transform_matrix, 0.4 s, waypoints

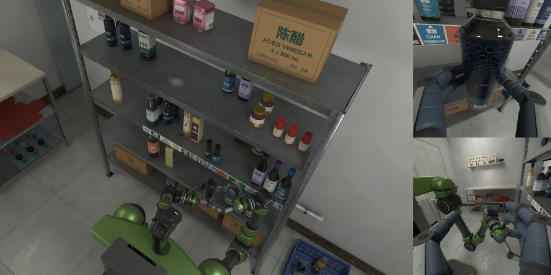R 402 -39 1105, -29 96 0, 96 29 0, 84, tips 0 -51 145, 12 50 147, -12 50 147. L 527 66 892, 88 -40 -25, -41 -91 0, 53, tips 0 34 145, 12 -36 146, -12 -36 146. Base. Camera -369 -357 2442, 59 32 -74, 54 -84 8
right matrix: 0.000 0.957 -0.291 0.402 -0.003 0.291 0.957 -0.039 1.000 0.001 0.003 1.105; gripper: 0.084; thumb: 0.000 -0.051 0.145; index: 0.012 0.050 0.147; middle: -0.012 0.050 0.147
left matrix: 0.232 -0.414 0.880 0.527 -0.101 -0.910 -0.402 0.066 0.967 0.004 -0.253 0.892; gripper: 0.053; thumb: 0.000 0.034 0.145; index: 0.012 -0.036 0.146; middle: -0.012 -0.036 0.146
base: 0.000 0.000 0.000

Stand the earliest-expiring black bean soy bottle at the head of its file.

right matrix: 0.000 0.957 -0.289 0.402 -0.003 0.289 0.957 -0.039 1.000 0.001 0.003 1.105
left matrix: 0.156 -0.789 0.594 0.449 -0.198 -0.614 -0.764 0.065 0.968 0.002 -0.252 0.989; gripper: 0.039; thumb: 0.000 0.007 0.136; index: 0.012 -0.012 0.141; middle: -0.012 -0.014 0.141
